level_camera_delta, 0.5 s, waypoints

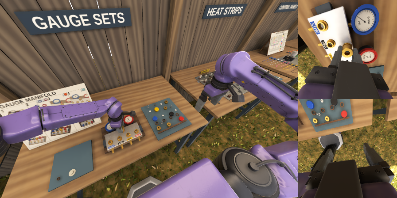R 281 371 317, 0 100 0, 92 0 40, 94. L -172 567 298, 0 100 0, 1 0 100, 32. Base. Camera 644, 0 72 69, 100 0 0

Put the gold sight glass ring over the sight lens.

R499500500 L500508499500500500468 B500500500
